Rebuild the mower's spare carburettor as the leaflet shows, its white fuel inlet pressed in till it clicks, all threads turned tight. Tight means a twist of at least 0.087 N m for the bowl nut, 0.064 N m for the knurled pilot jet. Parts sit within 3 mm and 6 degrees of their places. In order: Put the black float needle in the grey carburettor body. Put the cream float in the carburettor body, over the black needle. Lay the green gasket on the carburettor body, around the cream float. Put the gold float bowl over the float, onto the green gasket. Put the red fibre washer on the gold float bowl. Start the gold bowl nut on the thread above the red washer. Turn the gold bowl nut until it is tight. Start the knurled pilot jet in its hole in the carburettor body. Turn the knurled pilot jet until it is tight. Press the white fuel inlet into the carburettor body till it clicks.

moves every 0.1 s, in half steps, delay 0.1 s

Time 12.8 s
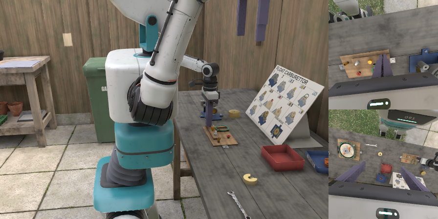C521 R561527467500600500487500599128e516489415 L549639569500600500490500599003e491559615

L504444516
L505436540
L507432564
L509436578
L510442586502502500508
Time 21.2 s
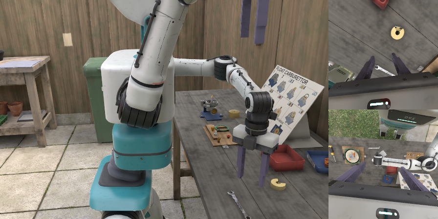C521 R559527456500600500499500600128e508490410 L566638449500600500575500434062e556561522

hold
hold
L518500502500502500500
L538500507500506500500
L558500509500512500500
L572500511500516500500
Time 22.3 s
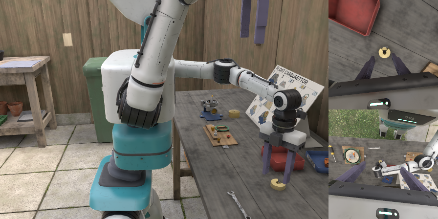C521 R559527456500600500499500600128e508490410 L589638452499600501563501422062e555564518

hold
hold
hold
L500512502
L500524502
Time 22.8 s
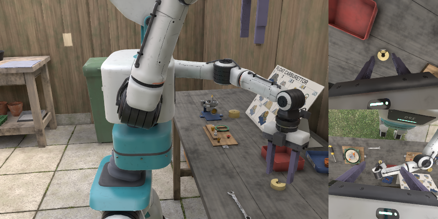C521 R559527456500600500499500600128e508490410 L591638452500600501562501422062e555565518

L500530500e498506500
L500526500e500508496
L500518500e498510502
L500512500500500500497e498506502
L500506500
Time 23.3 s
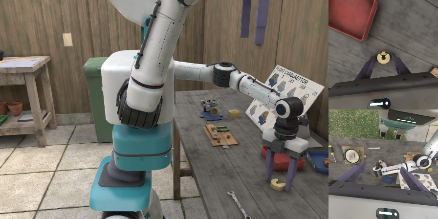C521 R559527456500600500499500600128e508489410 L591645453500600501562501422062e555567518

L498504498500500500496
hold
L500500500500500500497
hold
L500500500500500500497
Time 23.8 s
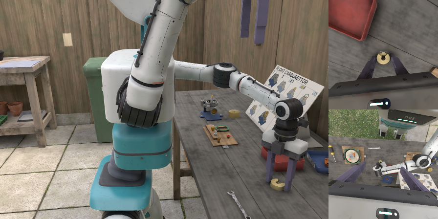C521 R559527456500600500499500600128e508489410 L590645453500600501562501422055e555567517

hold
L500500500500500500497
hold
L500500500500500500497
hold
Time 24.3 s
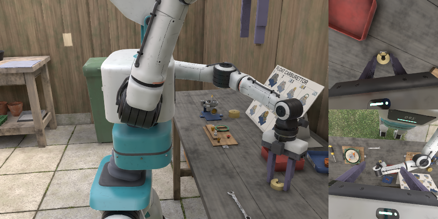C521 R559527456500600500499500600128e508489410 L590645453500600501562501422046e555567517

L500500500500500500497
hold
L500498500
L500486500
L500472502
L500456506500494500500
L498444516500488500500
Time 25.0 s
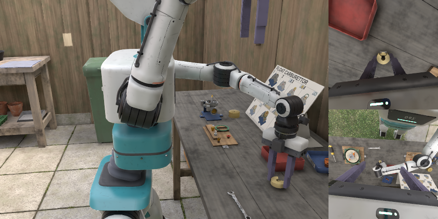C521 R559527456500600500499500600128e508489410 L590641453500600501563501422045e555564519

L491444546500480500500
L485452578500470500500e514464592
L482464598500462500500e508466610
L480476604500458502500e500478610
L478484606500454502500e492486608
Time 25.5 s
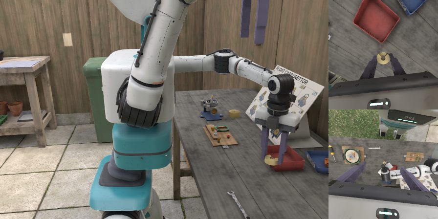C521 R559527456500600500499500600128e508490410 L587628471501600500581499442045e558556543

L478484606500450502500e484486604
L478484608502446502500e476488600
L478486608502444502500e468490597
L480486608500442502500e460490597
L480488608500440502500e454490591
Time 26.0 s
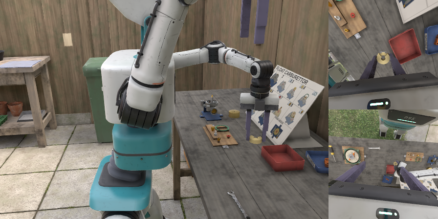C521 R559527456500600500499500600128e508490410 L581623500501600500599499488045e550552572

L478488608502438502500
L478486606502438502500
L478484606502438502500
L480484606502438502500
L480484606500438502500e429500565
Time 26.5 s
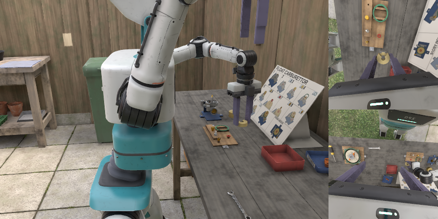C521 R559527456500600500499500600128e508489410 L575619530500600500589500547045e533552595

L478486606500440502500e425498559
L480484606502440500500
L480484604502440500500
L480484604502442500500
L480486606502446502500
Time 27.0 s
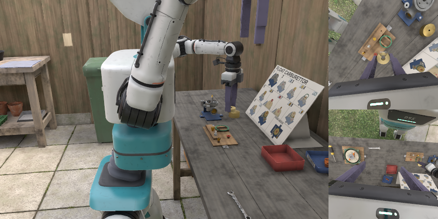C521 R559527456500600500499500600128e508489410 L570615560500600500547500588045e511554610

L480486606502448502500
L480484606502450500500
L480484606502454500500
L478486606500456500500
L480488602500462500500
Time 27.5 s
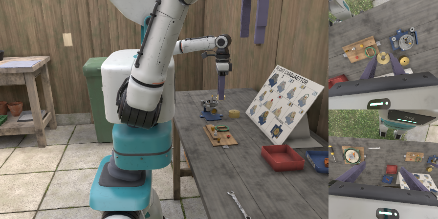C521 R559527456500600500499500600128e508489410 L564611589500600500501500600045e493558615

L482492596502468500500
L485500580502476502500
L489508558502484500500
L493514530
L498516510502498500500
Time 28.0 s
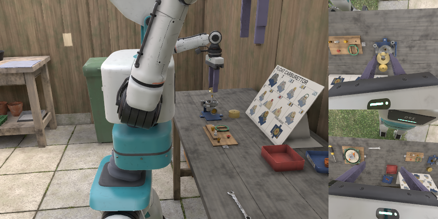C521 R559527456500600500499500600128e508489410 L560611611500600500476500597045e486560616

hold
hold
L500500500
hold
L500502500
L500506500
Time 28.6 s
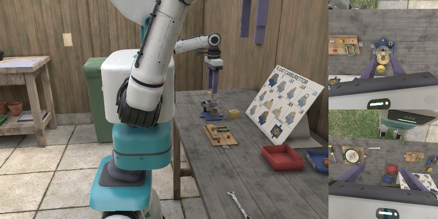C521 R559527456500600500499500600128e508489410 L560612611500600500476500597045e486561616

L500512498
L500520498
L500526500
L500530502
L500530500
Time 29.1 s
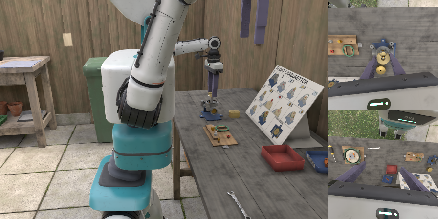C521 R559527456500600500499500600128e508489410 L560618611500600500476500597045e486561616

L500522500
L500516500
L498514500
L500512500
hold
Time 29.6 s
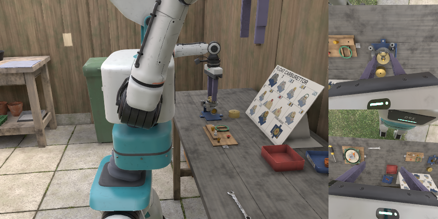C521 R559527456500600500499500600128e508489410 L560623611500600500476500597045e485562616

L500502500
hold
hold
L500500500500500500511
hold
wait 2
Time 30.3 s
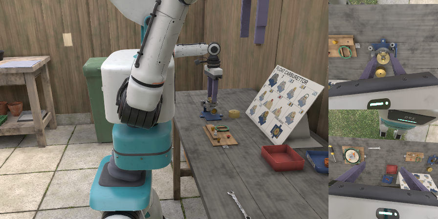C521 R559527456500600500499500600128e508489410 L560623611500600500476500597056e485562616

L500490500
L500474500
L502456492500502500522
L502440476
L505450452500502500500
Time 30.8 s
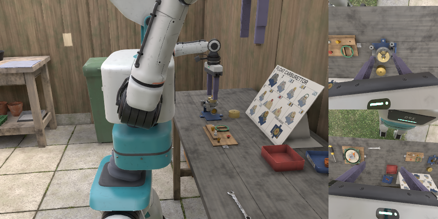C521 R559527456500600500499500600128e508489410 L560616610500600500477500597078e486561616

L509478424500504500500
L512504410500506502500
Re498500500 L510520406500508502500e532486495
L510532410498508500500
L509542416498508500500
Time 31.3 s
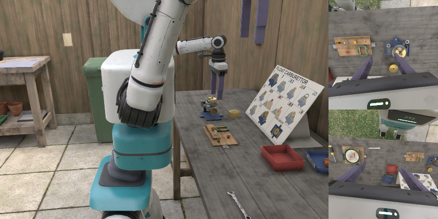C521 R559527456500600500499500600128e508489410 L562614588500600501482499598078e495558615

L507556420498508500500
L509562426498508500500
L507562436498506500500
L505560448500506500500
L505550464
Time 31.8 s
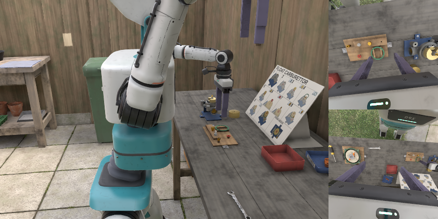C521 R559527456500600500499500600128e508489410 L564630567499600501489499599078e506559612

L502538484
L500524496498500498500
hold
hold
hold
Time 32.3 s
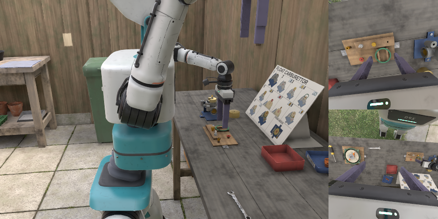C521 R559527456500600500499500600128e508489410 L565638564500600500490500599078e508560611

L502514500
L502530500
L500528500
L500518500e504498496
L500510500
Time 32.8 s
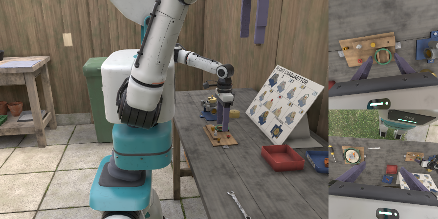C521 R559527456500600500499500600128e508489410 L565643564500600500490500600078e509561611

hold
hold
L500500500500500500497
L500500500500500500496
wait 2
L498500500500500500497
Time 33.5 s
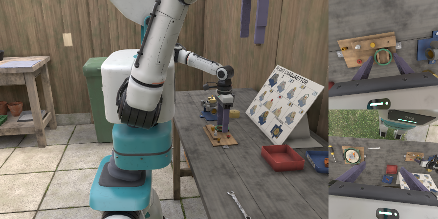C521 R559527456500600500499500600128e508489410 L565643564500600500490500600074e509561611

hold
L500500500500500500497
hold
L500500500500500500497
hold
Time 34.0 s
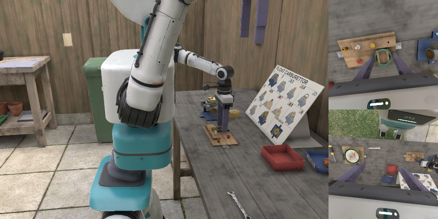C521 R559527456500600500499500600128e508489410 L565643564500600500490500600065e509561611

L500500500500500500497
hold
L500498500
L500486500
L500472502
L500456506
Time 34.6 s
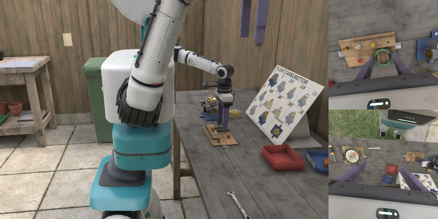C521 R559527456500600500499500600128e508489410 L565640564500600500490500600064e508560611

L500442516
L495432538
L493426560
L491430576
L490436586
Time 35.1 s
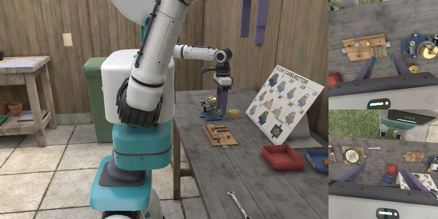C521 R559527456500600500499500600128e508489410 L564622577500600500490500600064e498558614

L490446592
L490458596
L488472600
L488484598
L491498578
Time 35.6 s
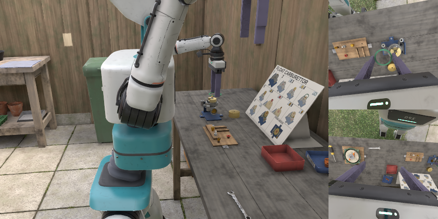C521 R559527456500600500499500600128e508489410 L561611603500600499490501600064e488560616

L495510556
L497516530
L500516510
L500510500
hold
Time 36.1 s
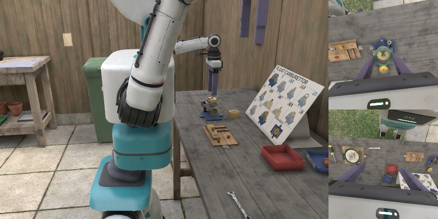C521 R559527456500600500499500600128e508489410 L560614611500600500490500600064e486561616

hold
hold
L502506500
L502514500
L500522500
L498528500
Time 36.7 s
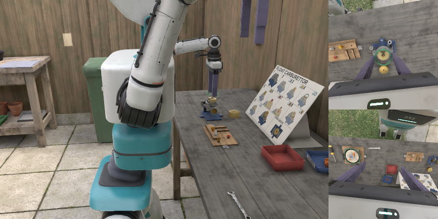C521 R559527456500600500499500600128e508489410 L560616611500600500490500600064e486561616

L500532500
L500530502
L500524502
L500518500
L498516500
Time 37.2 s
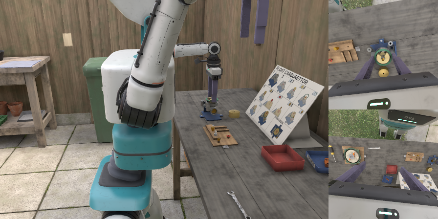C521 R559527456500600500499500600128e508489410 L560624611500600500490500600064e485562616

L500514500
L500508500
hold
hold
L500502500500500500510
hold
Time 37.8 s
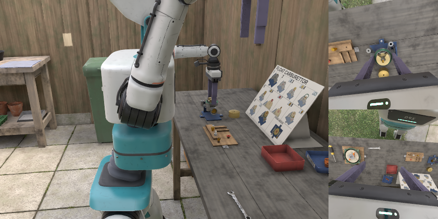C521 R559527456500600500499500600128e508489410 L560626611500600500490500600064e485562616

hold
hold
L500488500
L500470498
L506450498
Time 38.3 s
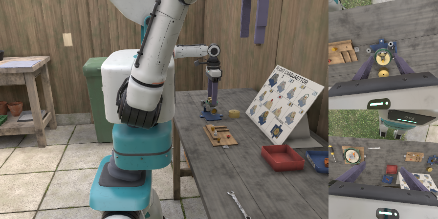C521 R559527456500600500499500600128e508489410 L560623611500600500490500600074e485562616

L516434500
L538440501
Re498500500 L570466497e574472487
L592494498e590466480
L598512500e592474474
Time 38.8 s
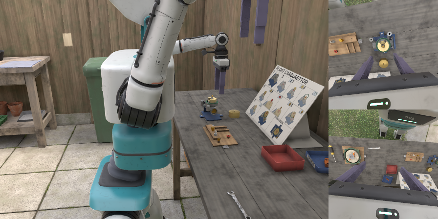C521 R559527456500600500499500600128e508490410 L574612611500600500490500600074e500556614

L586538500
L570562497
L548576499
L524580500
L508568502
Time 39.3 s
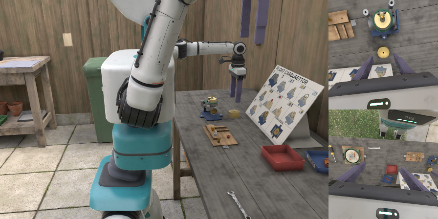C521 R559527456500600500499500600128e507489410 L591628610499600500490500600074e516558608

L502548502
L500528500
hold
hold
hold
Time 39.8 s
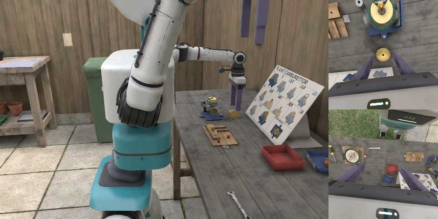C521 R559527456500600500499500600128e508489410 L591635610500600500490500600074e516560608

L498514500
L496528500
L496534500
L498532500
L498524500
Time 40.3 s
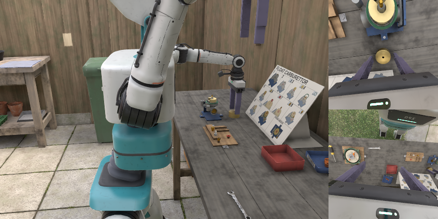C521 R559527456500600500499500600128e508489410 L590642610500600500490500600074e516562608

L500516500
L500508500
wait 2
L500500500500500500497
L500500500500500500496
hold
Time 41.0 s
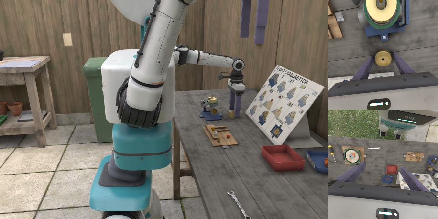C521 R559527456500600500499500600128e508489410 L590644610500600500490500600074e516563608

L500500500500500500497
hold
L500500500500500500497
hold
L500500500500500500497
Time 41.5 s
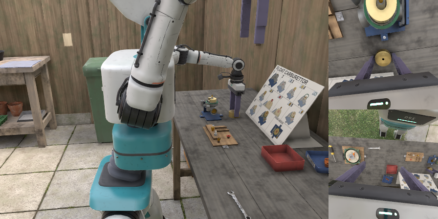C521 R559527456500600500499500600128e508489410 L590644610500600500490500600064e516563608

hold
L500500500500500500497
hold
L500500500500500500497
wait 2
L500494500
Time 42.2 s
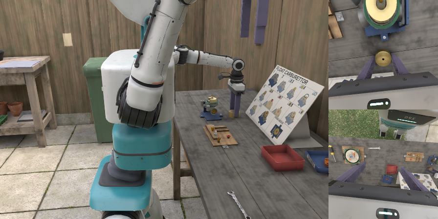C521 R559527456500600500499500600128e508489410 L590644610500600500490500600058e516563608

L500482500
L500466500
L500454500
L496438500e496476502
L492420500e490470504
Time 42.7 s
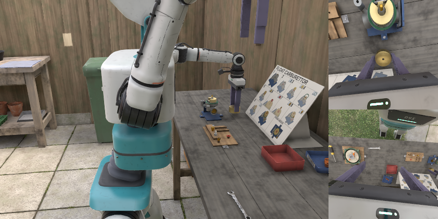C521 R559527456500600500499500600128e508489410 L590633610500600500490500600058e515559608

L484408500
L472406500
L452420501
L428442503
L414464502
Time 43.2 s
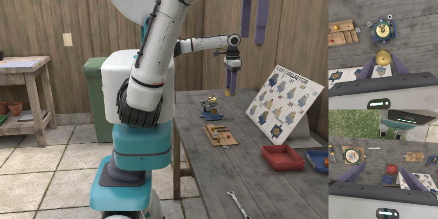C521 R559527456500600500499500600128e508490410 L579611611501600501490499600058e504555612

L410480502
L422494501
L440506501
L464514499
L484518500
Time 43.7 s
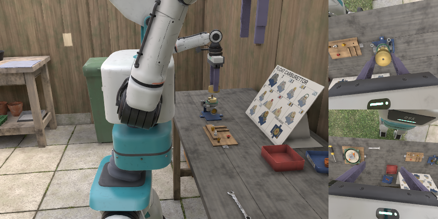C521 R559527456500600500499500600128e508490410 L560609611501600501490499600058e487560616

L496514500
hold
hold
hold
L500508500
L500514500
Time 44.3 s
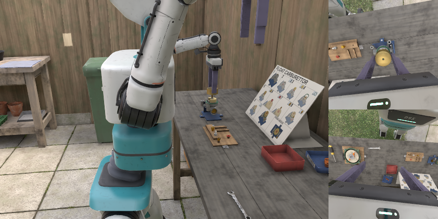C521 R559527456500600500499500600128e508490410 L560611611500600500490500600058e487561616

L500520500
L500526500
L500530500
L500530500
L500524500
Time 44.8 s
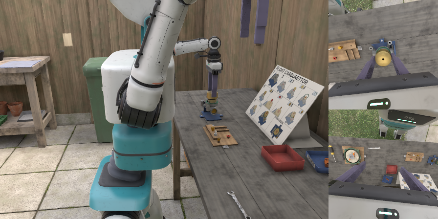C521 R559527456500600500499500600128e508490410 L560618611500600500490500600058e486561616

L498518500
L500514500
L500512500
L500508500
hold
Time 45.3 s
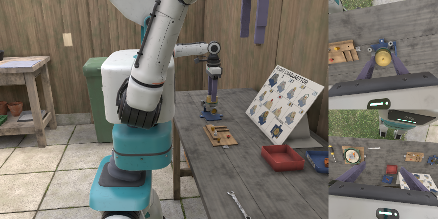C521 R559527456500600500499500600128e508490410 L560623611500600500490500600058e485562616

hold
L500502500500500500518
hold
hold
hold
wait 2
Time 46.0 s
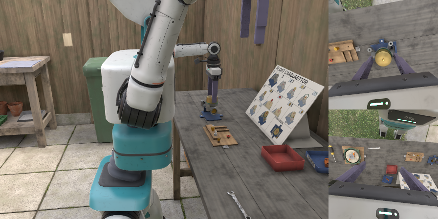C521 R559527456500600500499500600128e508490410 L560623611500600500490500600076e485562616

L500488500
L500470500
L502454488500500500497
L505444464500500500496
L509456436
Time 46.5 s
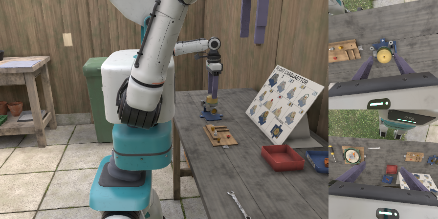C521 R559527456500600500499500600128e508490410 L560614607500600500490500599076e487561616

L512486412
L512512402500500502497e534488493
L512528400e538484493
L512534402498500500497
L512536402
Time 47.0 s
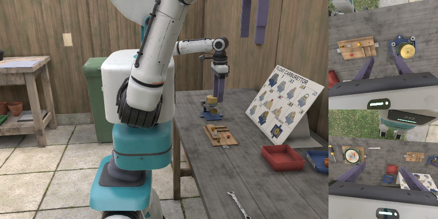C521 R559527456500600500499500600128e508489410 L563617581500600501490499599066e497557615

L512538402498500500497
L512540404
L512540404498500500497
L512538404e569492469
L510540410498500500497
